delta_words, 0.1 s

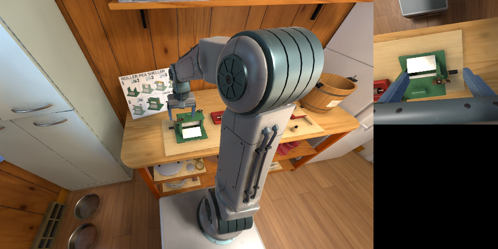R -24 461 469, 0 100 1, -99 0 -14, 96. Base. Camera 721, 0 74 67, 100 0 0

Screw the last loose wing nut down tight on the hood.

R right 7 up 22 near 32 tipnear 1 open 10 B500500500
